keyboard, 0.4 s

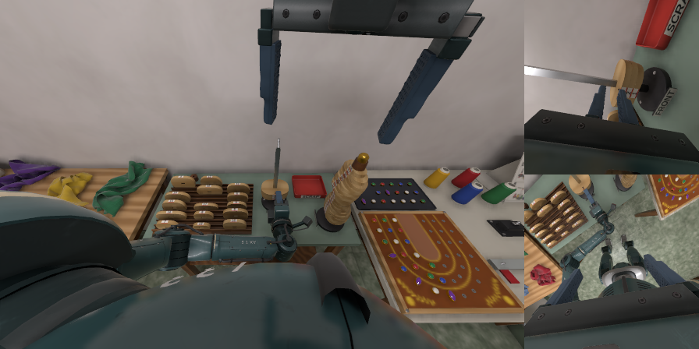R 67 92 170, 0 100 0, 95 0 -32, 110. L 63 547 406, -1 16 99, 1 99 -16, 22. Base. Head 18 46. Camera 1433, 0 72 69, 100 0 0

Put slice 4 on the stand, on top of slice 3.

L> a67 r20 w19 k29
